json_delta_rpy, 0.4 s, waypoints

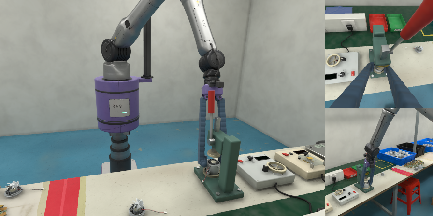R 771 314 70, 39 -10 -92, -23 -97 1, 51. Camera 1414 -89 516, -92 27 -30, 27 96 2

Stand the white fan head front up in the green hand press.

{"arm": {"position": {"x": 0.0, "y": -0.8, "z": -1.0}, "rotation": {"roll": 0.1, "pitch": 0.1, "yaw": 0.0}, "grip": 0.39}}
